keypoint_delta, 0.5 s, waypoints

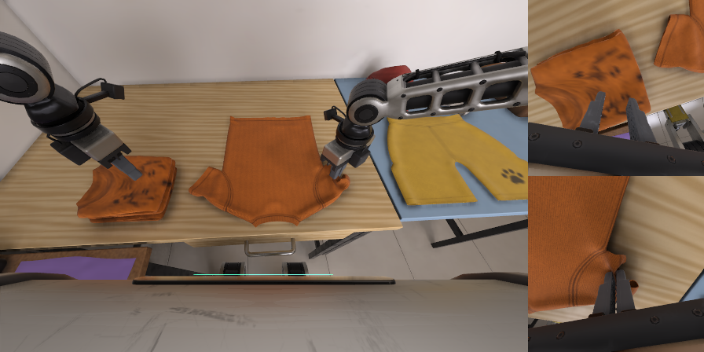R 196 403 261, 7 100 -6, 83 -3 56, 4. L -294 316 214, 0 100 0, 84 0 -54, 32. Base. Head 0 58. Camera 1233, 0 85 53, 100 0 0

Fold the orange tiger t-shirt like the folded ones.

R465470520535491462544487465 L500500500 B500500500 E500500
